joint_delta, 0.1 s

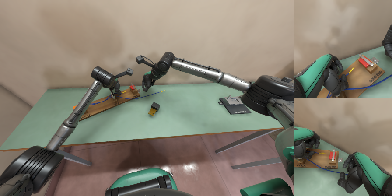R joints 79 46 -76 99 68 -64 63, 550 -89 61, -24 35 -91, 97 0 -26, 5, tips 18 33 106, 18 61 108, 6 43 74, -10 40 66, -21 40 59. L joints 45 14 -38 97 10 -86 50, 586 52 40, 3 -13 -99, -99 -15 -1, 6, tips 17 -32 107, 18 -62 108, 6 -43 74, -10 -41 67, -21 -39 61. Torso joints 214. Base. Head -11 40. Camera 150 -17 460, 64 -15 -76, -19 -98 3

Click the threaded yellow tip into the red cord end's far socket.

R501501500502499499502500t500499500i501500500m500500500r500500500l499500499 L505511509499550526444501t500501500i499499500m500500500r500500500l500500502 B500500500 E501500
